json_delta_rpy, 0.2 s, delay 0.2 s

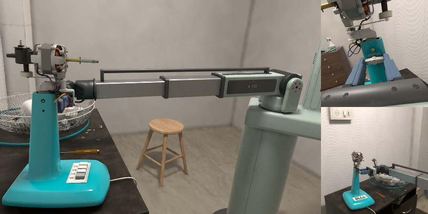R 870 -623 232, 85 52 6, 52 -85 -1, 43. Camera 1372 -98 458, -89 -35 -30, -38 92 8

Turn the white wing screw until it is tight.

{"arm": {"rotation": {"roll": 0.2, "pitch": 0.1, "yaw": 0.0}, "grip": 0.62}}
